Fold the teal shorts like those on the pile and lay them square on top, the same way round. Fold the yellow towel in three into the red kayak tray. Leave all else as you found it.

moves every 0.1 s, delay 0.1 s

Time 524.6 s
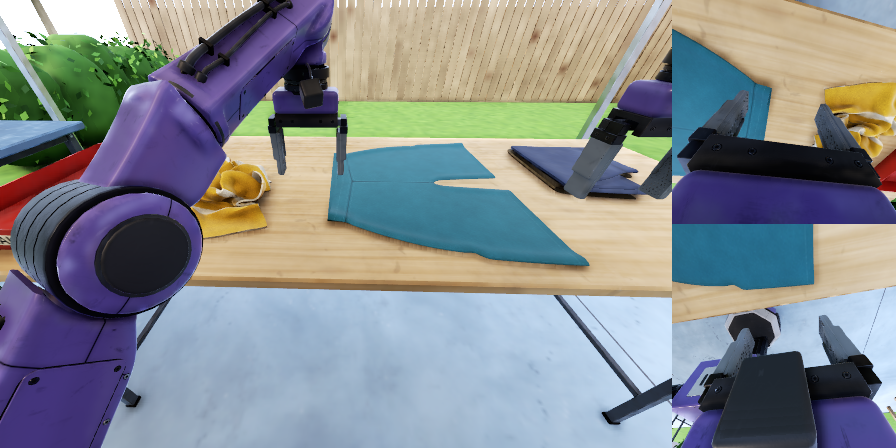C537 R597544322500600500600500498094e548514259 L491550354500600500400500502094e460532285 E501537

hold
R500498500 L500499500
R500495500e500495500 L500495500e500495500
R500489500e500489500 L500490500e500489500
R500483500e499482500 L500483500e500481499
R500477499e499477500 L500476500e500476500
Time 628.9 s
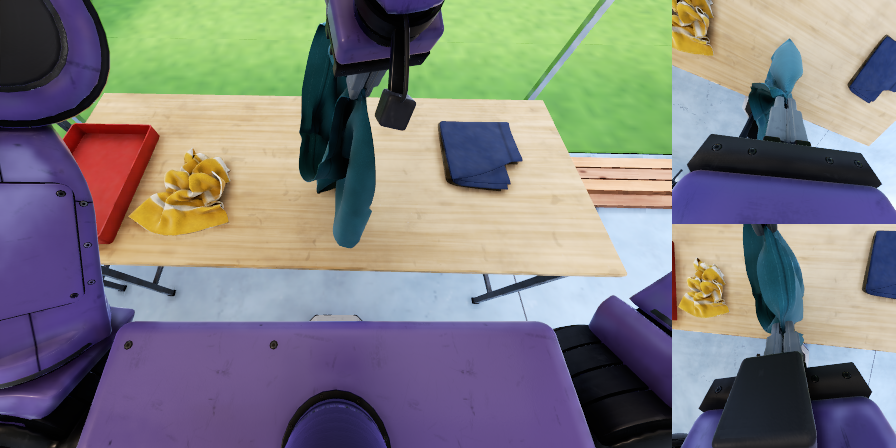C564 R510557328489587547598501521006e595517275 L503553359497599512598500521004e456517286 E500564

hold
hold
hold
hold
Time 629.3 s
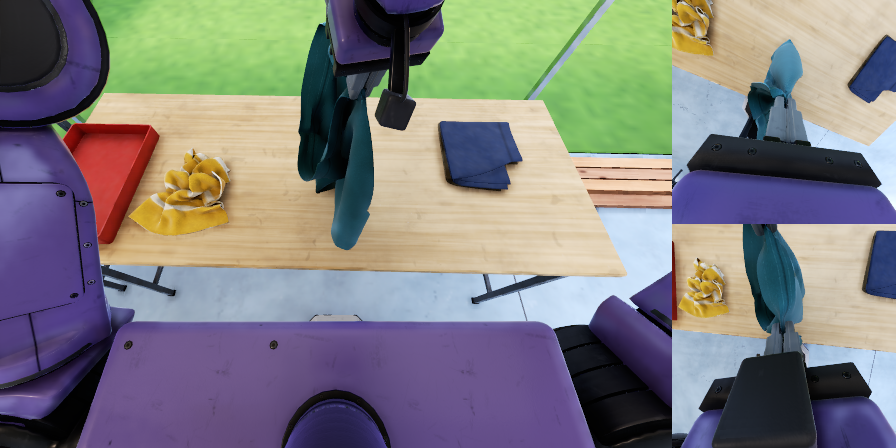C564 R510557328489587547598501521006e595517275 L503553359497599512598500521004e456517286 E500564

hold
hold
hold
hold
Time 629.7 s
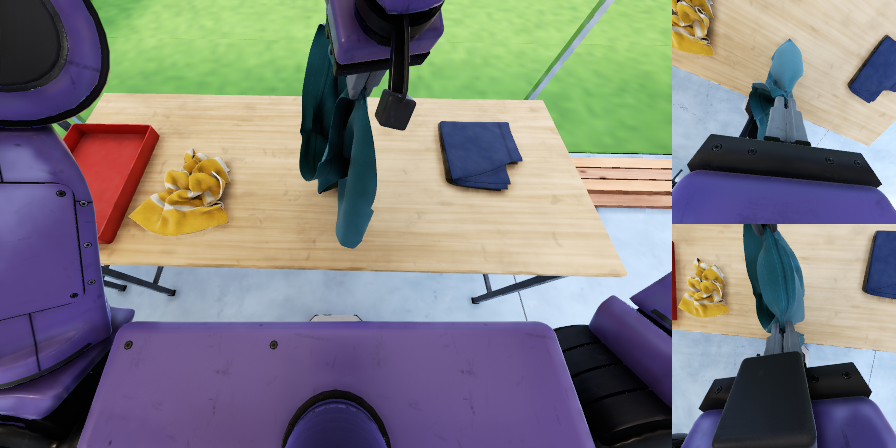C564 R510557328489587547598501521006e595517275 L503553359497599512598500521004e456517286 E500564

hold
hold
hold
hold
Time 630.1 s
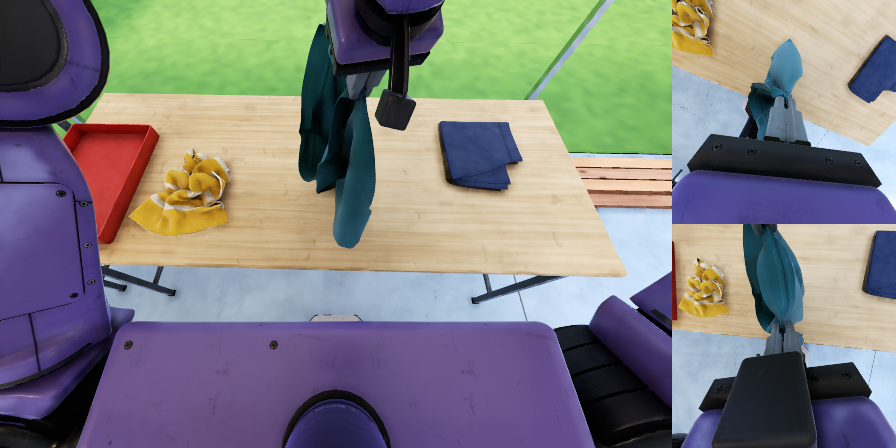C564 R510557328489587547598501521006e595517275 L503553359497599512598500521004e456517286 E500564

hold
hold
hold
hold
hold
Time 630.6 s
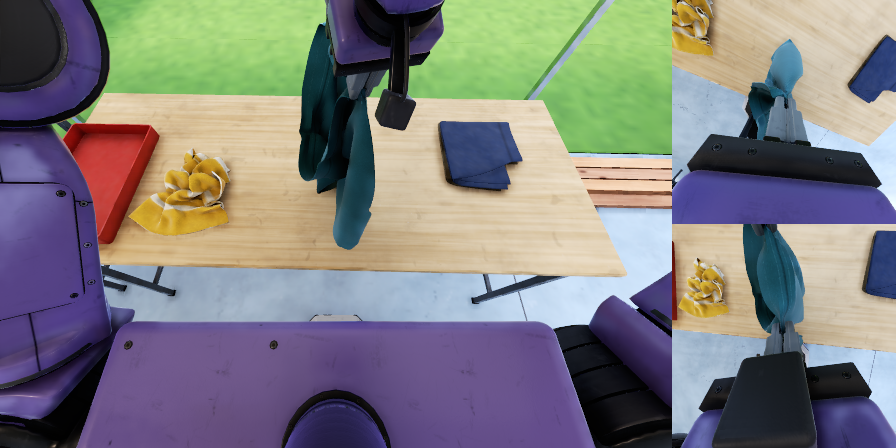C564 R510557328489587547598501521006e595517275 L503553359497599512598500521004e456517286 E500564

hold
hold
hold
hold
hold
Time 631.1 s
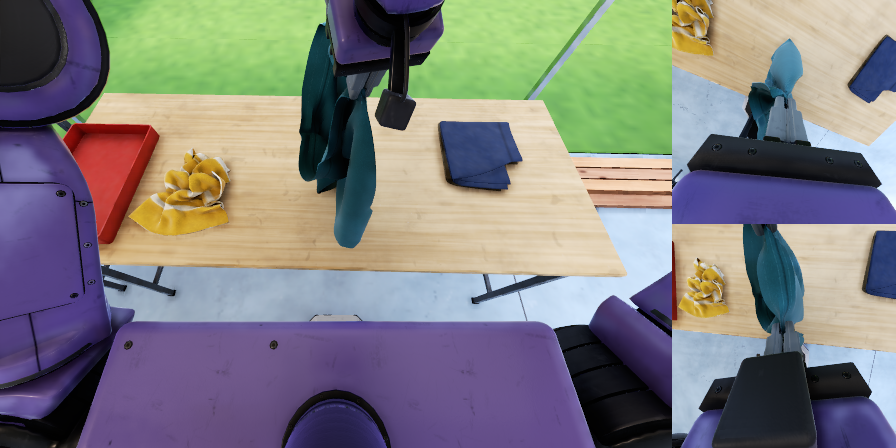C564 R510557328489587547598501521006e595517275 L503553359497599512598500521004e456517286 E500564

hold
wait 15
R500500500500500500507
hold
hold
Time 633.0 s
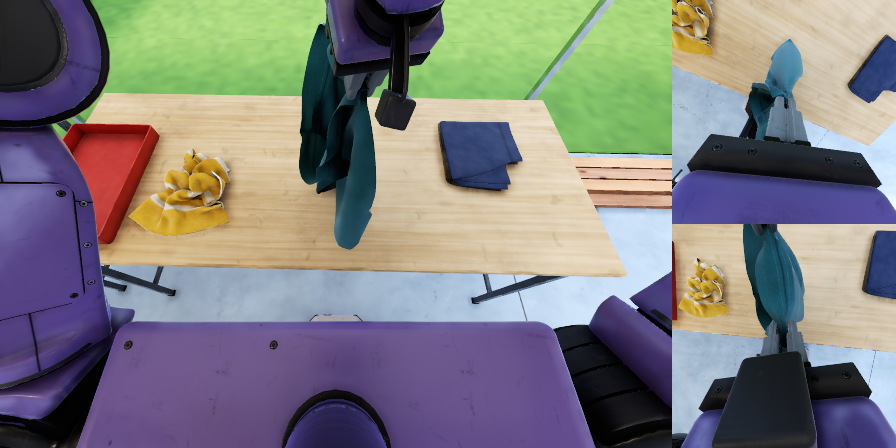C564 R510557328489587547598501521013e595517275 L503553359497599512598500521004e456517286 E500564

hold
R500499499500500500514
hold
hold
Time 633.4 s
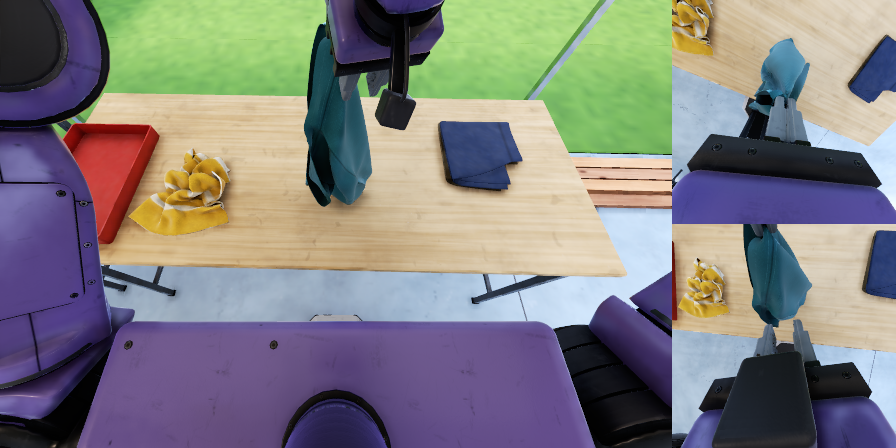C564 R510557328489587547598501521027e595517275 L503553359497599512598500521004e456517286 E500564

hold
R500500500500500500513
hold
hold
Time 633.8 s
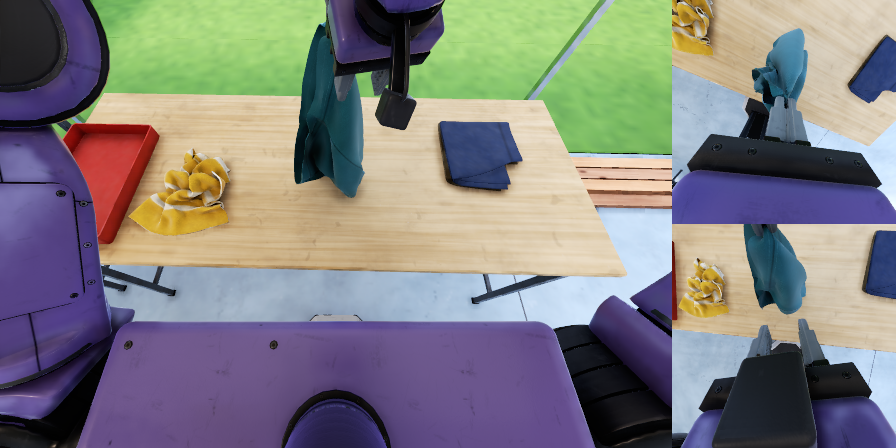C564 R510556328489587547598501521040e595517275 L503553359497599512598500521004e456517286 E500564

hold
R502500499501499500505
R505500498502497500500
R512499497502495501505 L500499500500503500500
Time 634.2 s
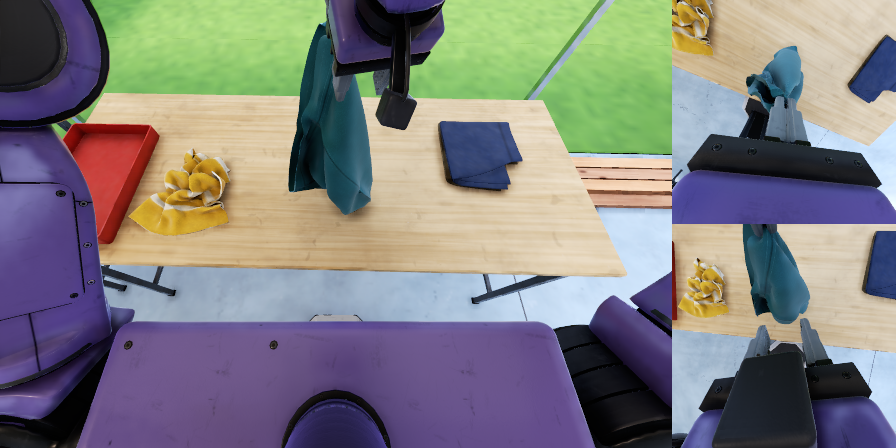C564 R510557327489587548598501522045e596517275 L503553359497599512598500521004e456517286 E500564

R520499496503494501500 L499499500499509500500
R527499495503494501505 L498499501499515501500
R532500494503494500500 L497499501499518501500
R533500494503494500505e534522487 L494499502499519501500
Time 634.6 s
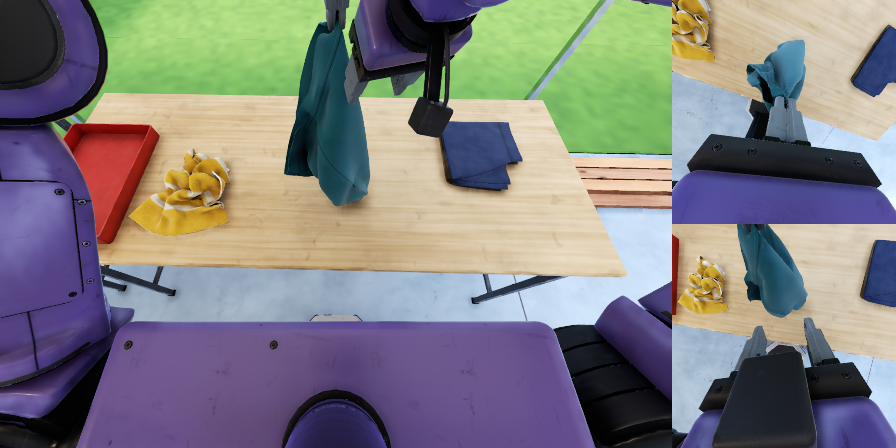C564 R517556326485585550596501529055e604521271 L503553359498599511600501509004e455517287 E500564

R532499495503494500500e533523488 L492499503498520501500
R529500497503493501500 L490500505498520501500
R525502500504491502500 L489499506498520501500
R522506504505489504500 L487499507498519500500
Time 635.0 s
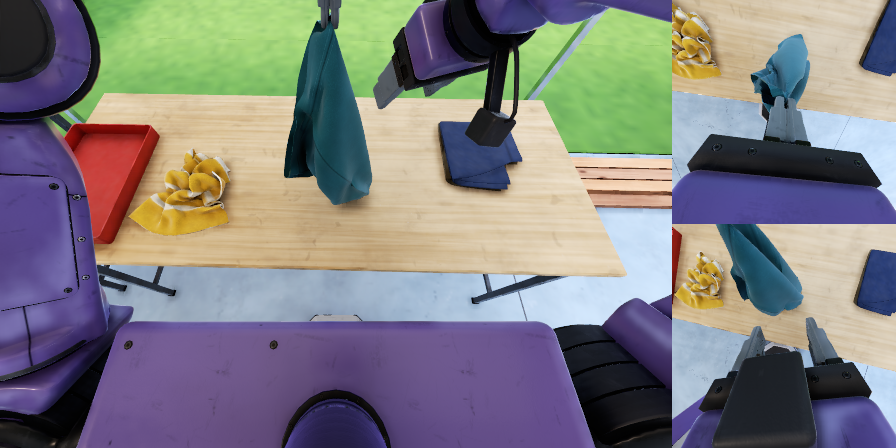C564 R526556325481584551594500535060e612527268 L500553361499600510599502490004e453518289 E500564

R521509508506488505500 L486498507498519500500
R520513511506487505500 L485499507498520501500
R520517514506487505500 L485499507498520501500
R520521517506487505500 L484500508498520501500
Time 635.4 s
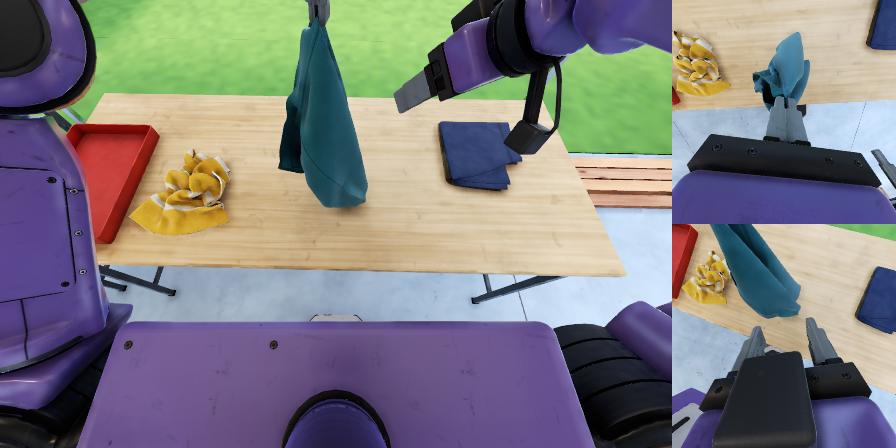C564 R532559327470579553588502547060e621537265 L496553363501600508595502469004e451520291 E500564

R520524519506487505500 L484500508498520501500
R520526521506487505500 L484499508498520501500
R519527522506487505500 L484499508498520501500
R518527522506487505500 L485499507498520501500
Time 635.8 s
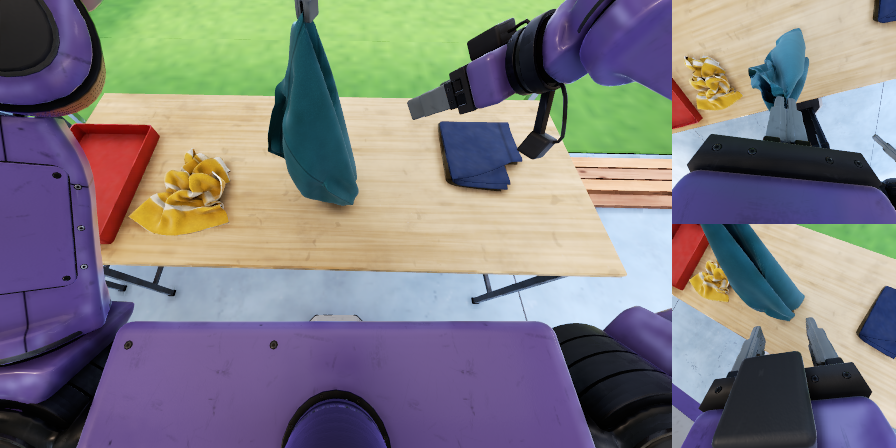C564 R539567333458574553581503559060e628549260 L491553366501600505586502449004e449522294 E500564

R517527522507487505500 L486500507498519501500
R515526521507487505500 L487500506499519501500
R514525519507487505500 L488499506499519501500
R512521517506487505500 L489499505498520501500
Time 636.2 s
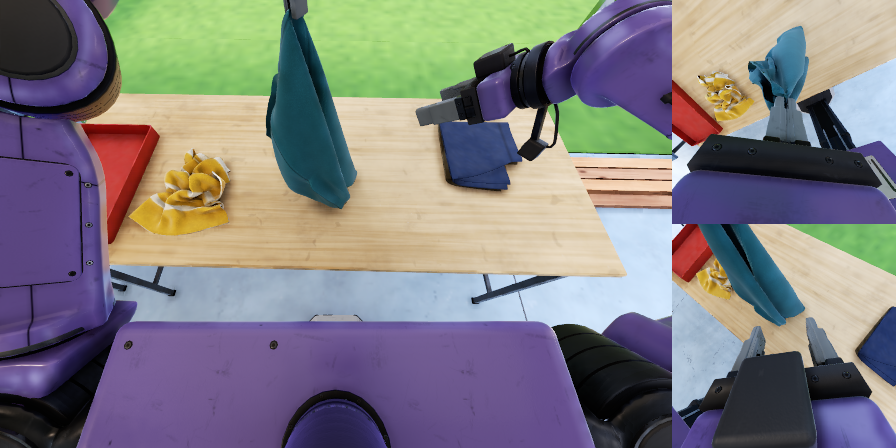C564 R544575340447568551571503570060e632558256 L487553368501600503574502432004e449525296 E500564

R509519514506487505500 L490499504498520501500
R507515512506487505500 L493500503498520501500
R504511508507487505500 L495499502498520501500
R502506505506489505500 L496499500498517501500
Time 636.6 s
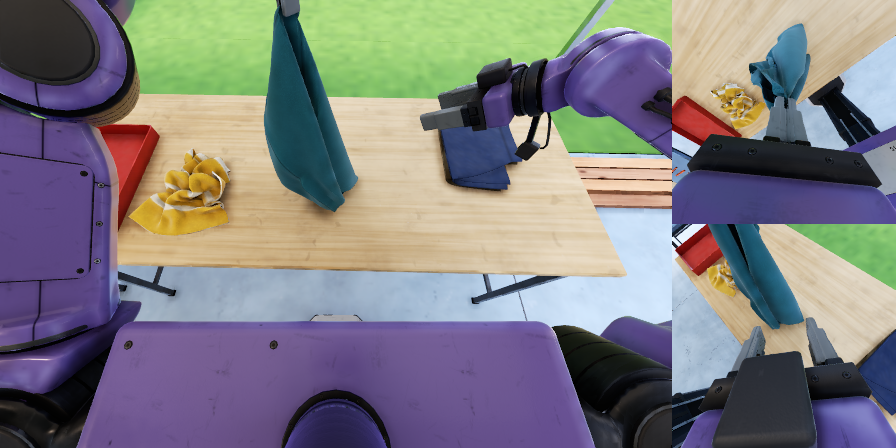C564 R547581345436562546560502580060e633562254 L484553370500600501557501418004e450528298 E500564

R501502502 L498499499499511500500
hold
hold
hold
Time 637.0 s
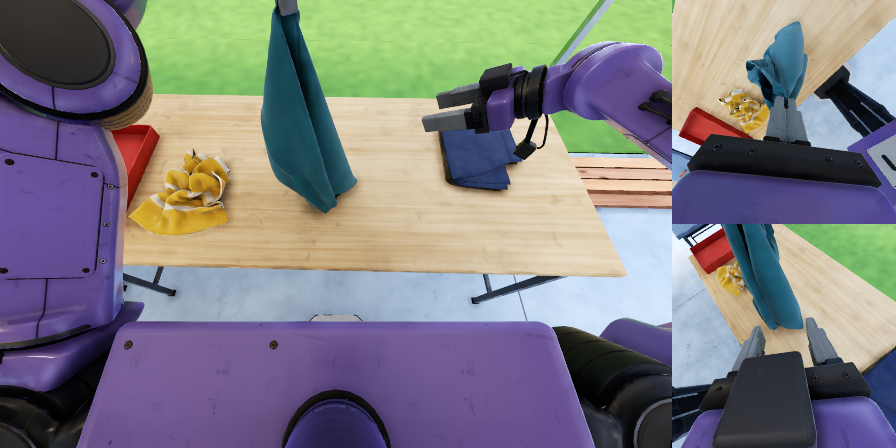C564 R547582346431557544553500585060e633563253 L484553370500600500547500412004e451530299 E500564

hold
hold
hold
hold
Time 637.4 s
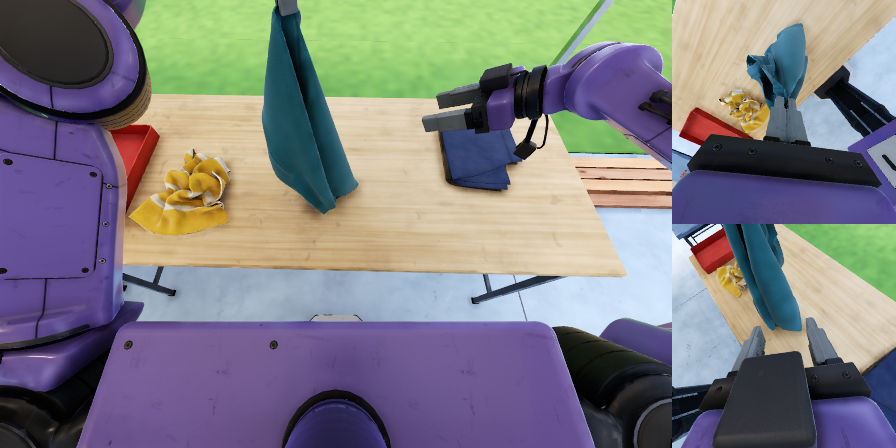C564 R547582346431557544553500585060e633563253 L484553370500600500547500412004e451530299 E500564

hold
hold
hold
hold
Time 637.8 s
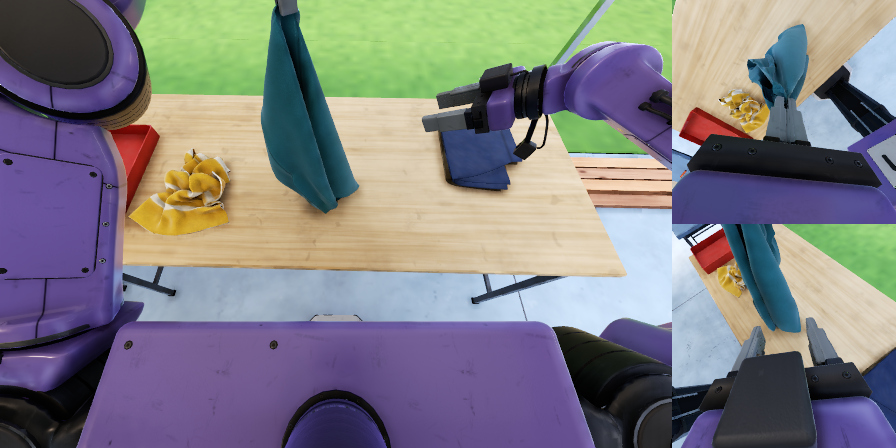C564 R547582346431557544553500584060e633563253 L484553370500600500547500412004e451530299 E500564

hold
hold
hold
hold
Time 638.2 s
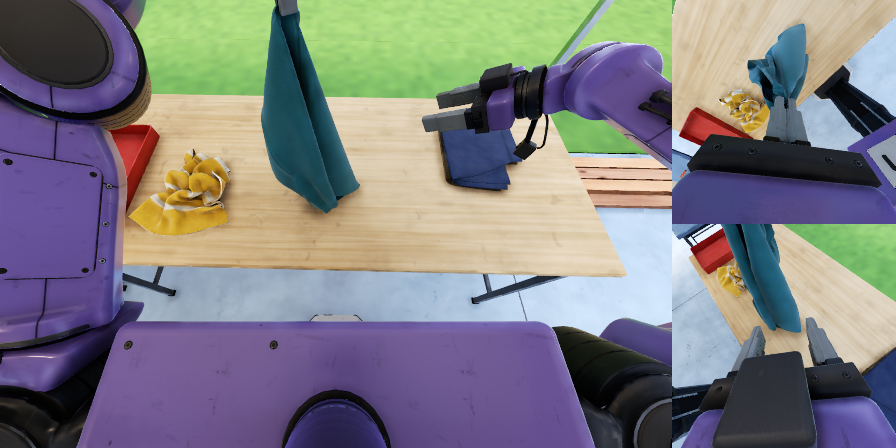C564 R547582346431557544553500585060e633563253 L484553370500600500547500412004e451530299 E500564

hold
hold
hold
hold
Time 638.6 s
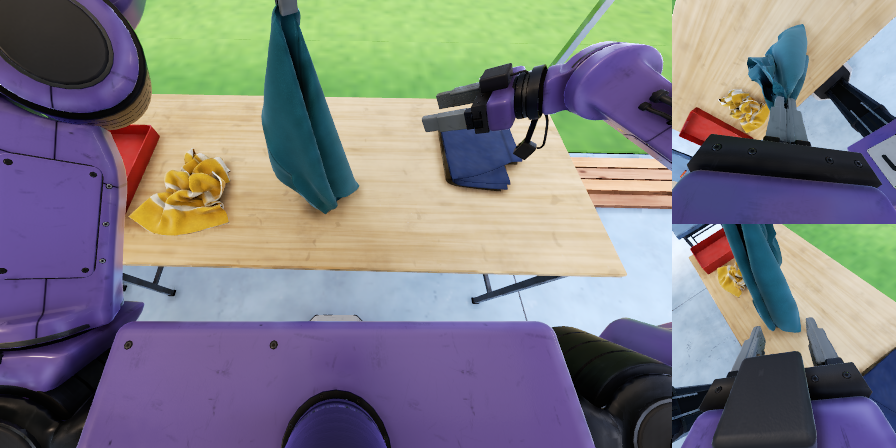C564 R547582346431557544553500585060e633563253 L484553370500600500547500412004e451530299 E500564

hold
hold
hold
hold
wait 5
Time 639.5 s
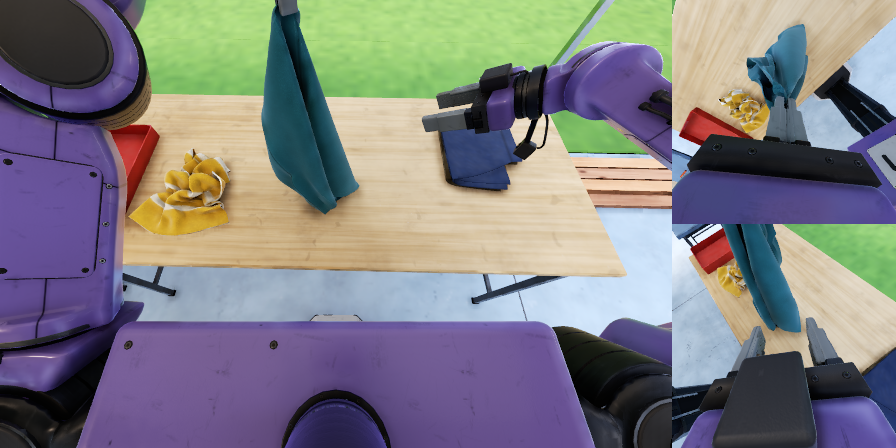C564 R547582346431557544553500585060e633563253 L484553370500600500547500412004e451530299 E500564

hold
hold
hold
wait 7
L500498499500496500500
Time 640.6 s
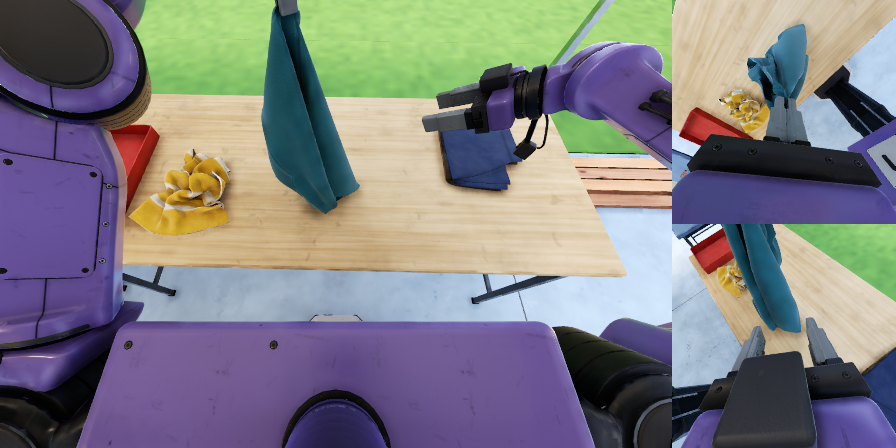C564 R547582346431557544553500585060e633563253 L484553370500600500547500412004e451530299 E500564

L500496498500492500500
L500493496500489501500
L500490495500488501500
L500489494500488500500
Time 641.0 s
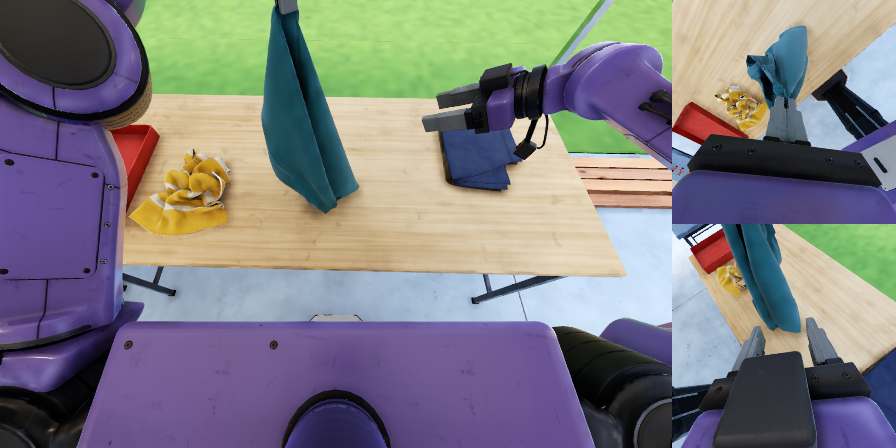C564 R547582346431557544553500585060e633563253 L484552369500600500554500416004e452530299 E500564

L500490495500487500500
L499493496500483500500
L499496498500480500500
L499497498500477500500
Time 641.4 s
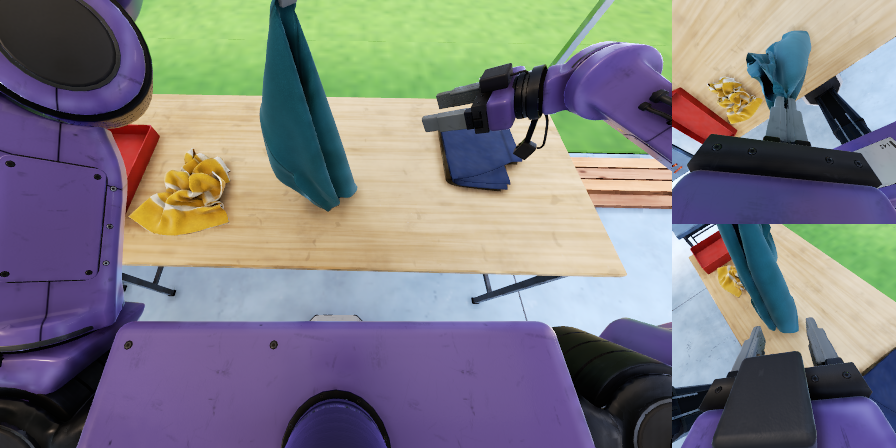C564 R547582346431557544553500585060e633563253 L484549368500600500568500427004e453529298 E500564

L500498498500476500500
L500498498500475500500
L500498498500475500500
L500498499500475500500
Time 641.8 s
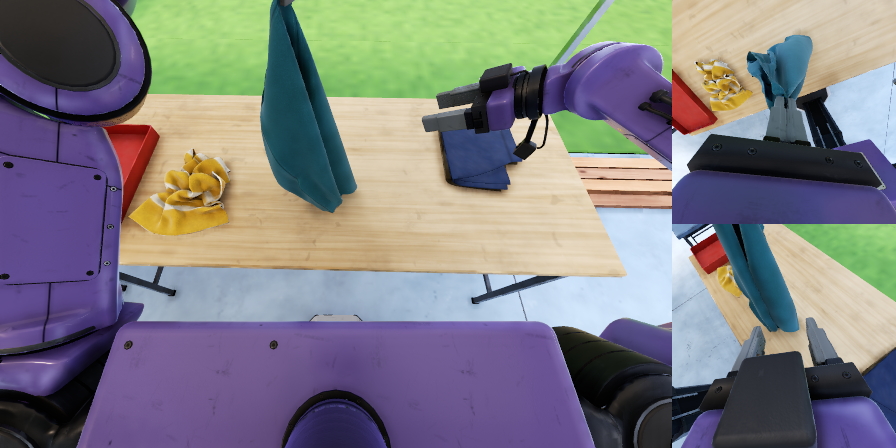C564 R547582346431557544553500585060e633563253 L483549368500600500585500447004e453528297 E500564

L500498499500475500500
L500498499500475500500
L500498499500475500500
L499498498500475500500
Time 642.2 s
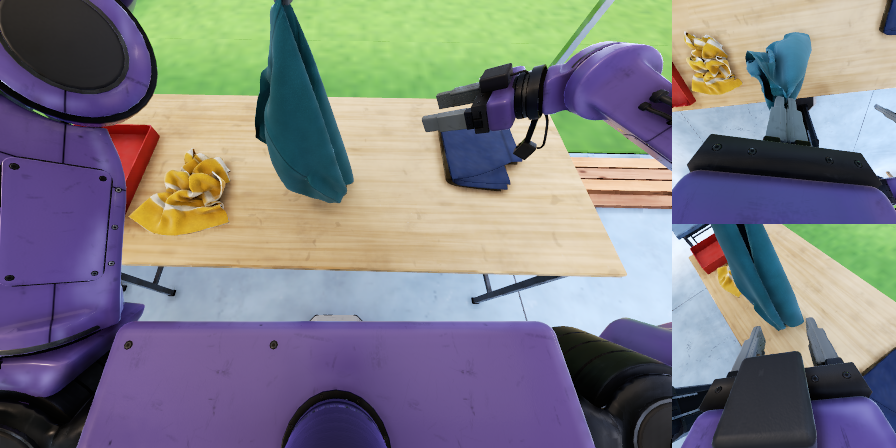C564 R547582346431557544553500584060e633563253 L484549368500600500595500469004e453528297 E500564

L500498498500475500500
L499499498500475500500
L500499499500475500500
L500499499500475500500
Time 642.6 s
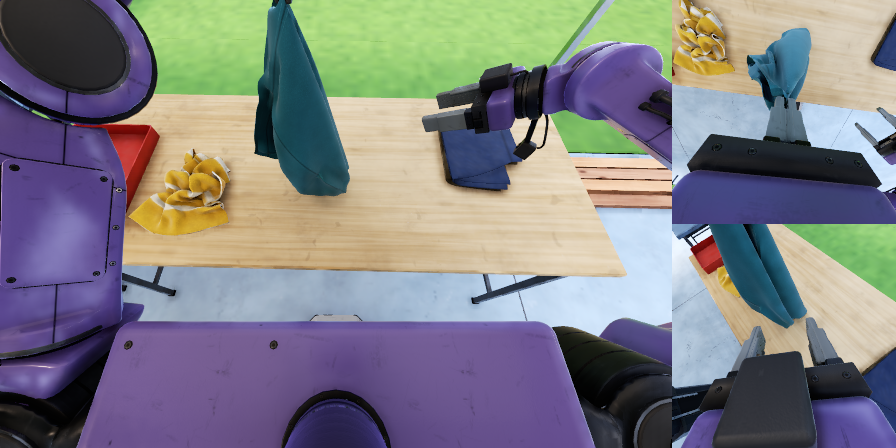C564 R547582346431557544553500585060e633563253 L484548367500600500600500496004e454527297 E500564

L500499499500475500500
L500498499500475500500
L500498499500475500500
L500498499500475500500
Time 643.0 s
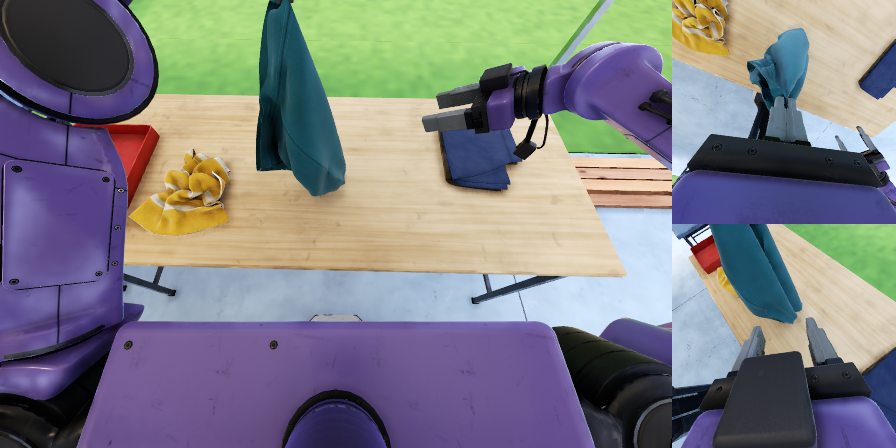C564 R547582346431557544553500585060e633563253 L484548367500600500597500523004e454527296 E500564

L499499499500475500500
L499500499500475500500
L499500499500474500500
L500499499500474500500
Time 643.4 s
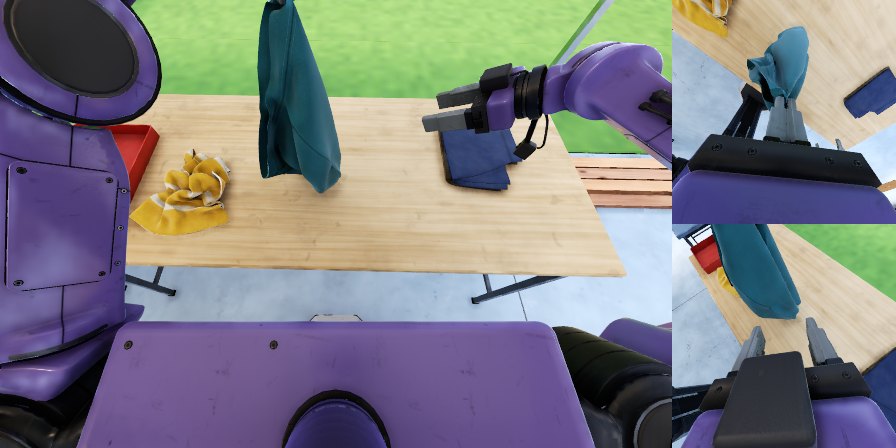C564 R547582346431557544553500585060e633563253 L483548367500600500588500548004e454527296 E500564

L500499499500473500500
L500500500500473500500
L500500500500473500500
L500500499500473500500
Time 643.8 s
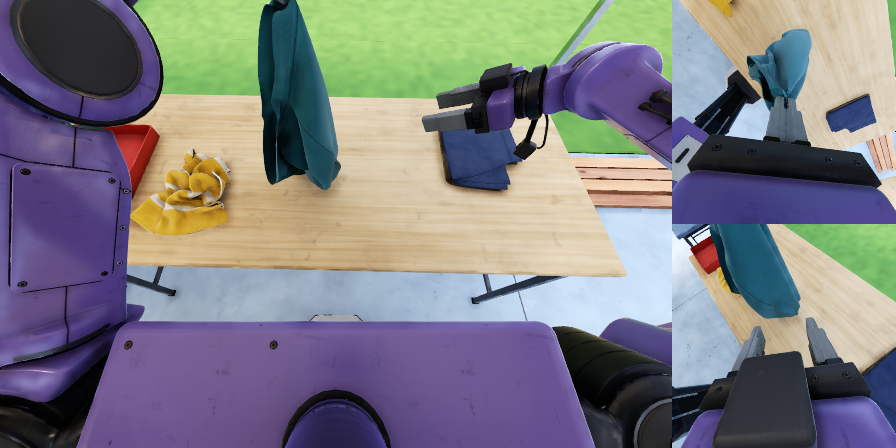C564 R547582346431557544553500585060e633563253 L484548367500600500570500572004e455526296 E500564

L499500499500474500500
L500500499500474500500
L500500499500474500500
L500499499500473500500
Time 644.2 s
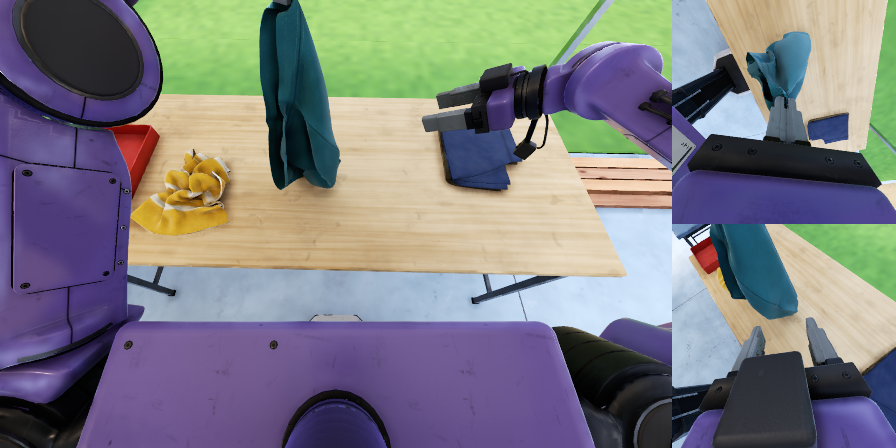C564 R547582346431557544553500585060e633563253 L484549367500600500547500588004e455526295 E500564

L500500499500473500500
L500500499500473500500
L500500499500473500500
L499500499500473500500
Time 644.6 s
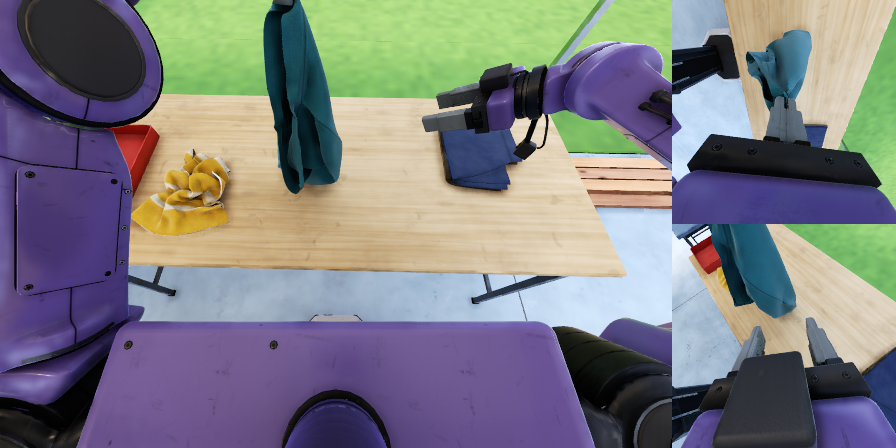C564 R547582346431557544553500585060e633563253 L484549367500600500515500599004e455525295 E500564

L500500499500474500500
L500501499500474500500
L500501500500474500500
L499503500500478500500
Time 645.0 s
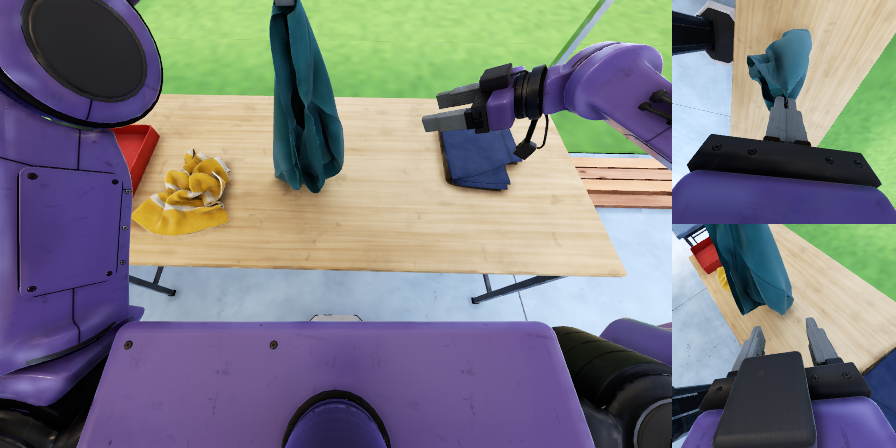C564 R547582346431557544553500585060e633563253 L484549367500600500491500600004e455525294 E500564

L499505501500483500500
L499509502500487500500
L499512504500489500500
L500514505500490500500
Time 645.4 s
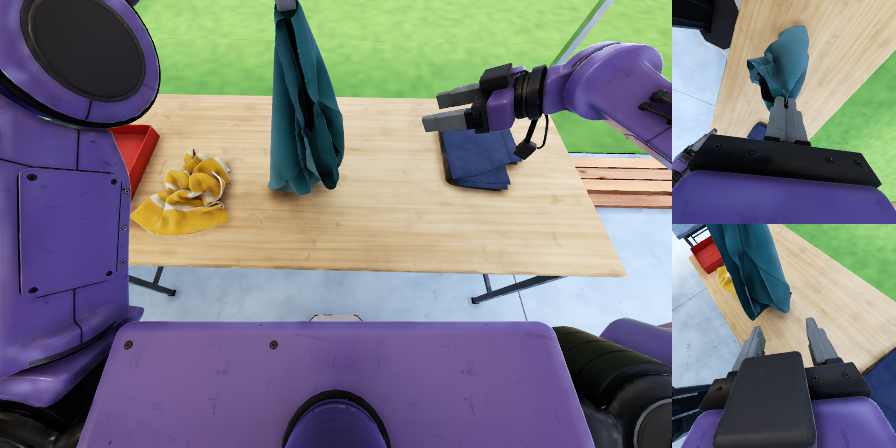C564 R547582346431557544553500585060e633563253 L484551368500600500471500596004e455524294 E500564

L500514505500490500500
L500512504500490500500
L500509503501490500500
L500505501501492500500
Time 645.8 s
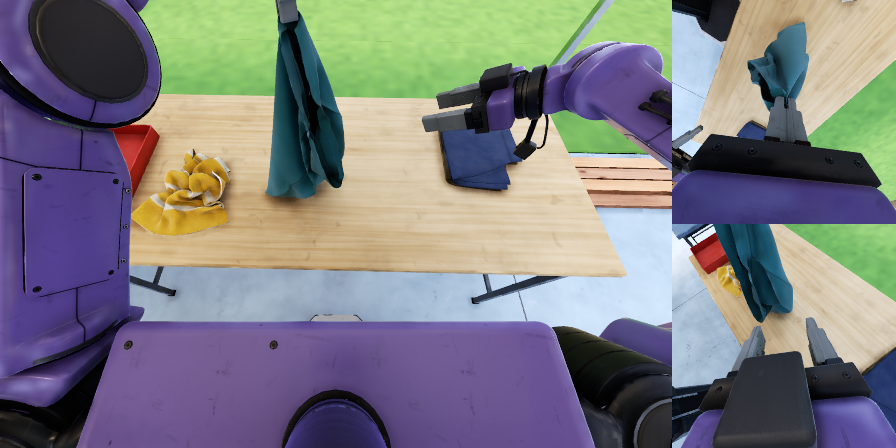C564 R547582346431557544553500585060e633563253 L484556370500600500460500592004e455525294 E500564

L500502500
hold
hold
hold
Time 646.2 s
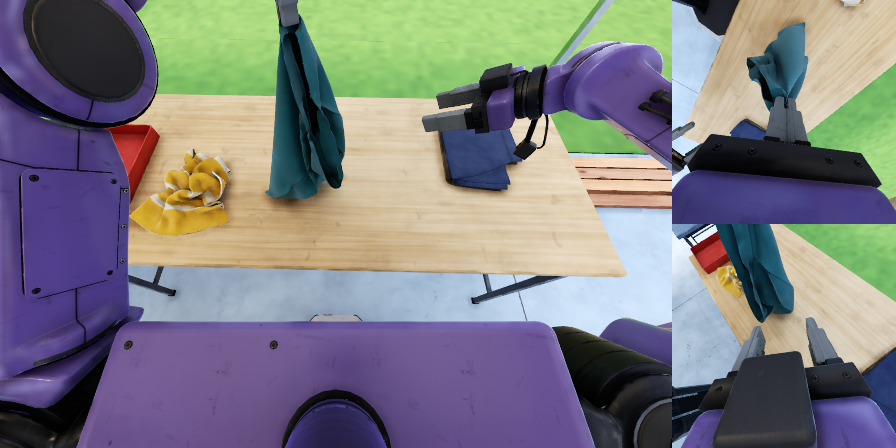C564 R547582346431557544553500585060e633563253 L484557370500600500456500590004e455524294 E500564

hold
hold
hold
hold
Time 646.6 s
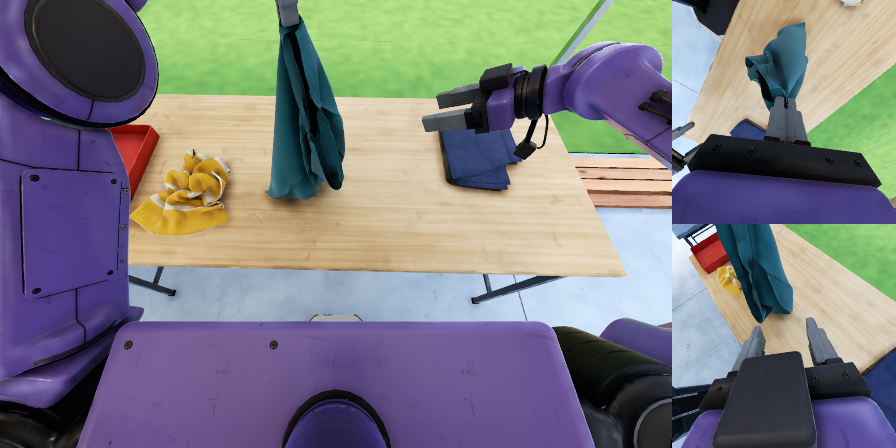C564 R547582346431557544553500585060e633563253 L484557370500600500456500590004e455524294 E500564

hold
hold
hold
hold
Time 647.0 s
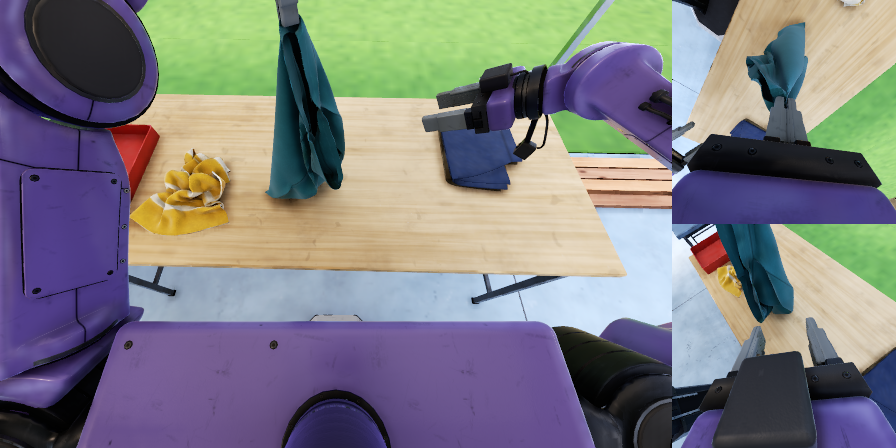C564 R547582346431557544553500585060e633563253 L484557370500600500456500590004e455524294 E500564

hold
hold
hold
hold
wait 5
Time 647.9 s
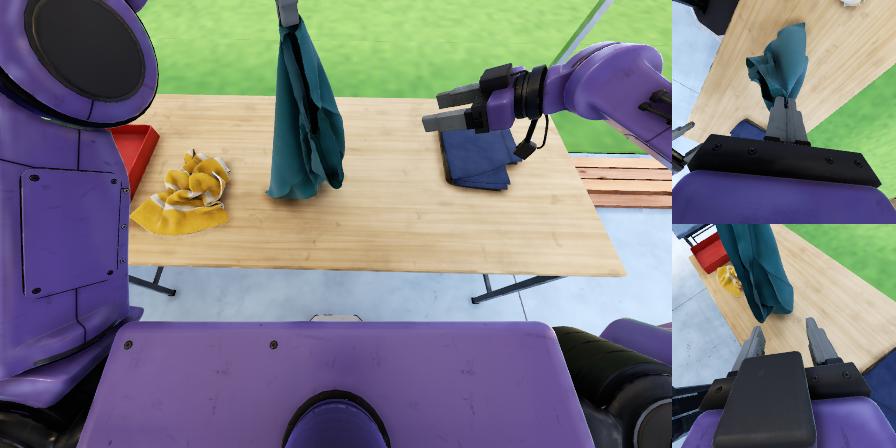C564 R547582346431557544553500585060e633563253 L484557370500600500456500590004e455524294 E500564

hold
hold
hold
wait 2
R498501499500503499497
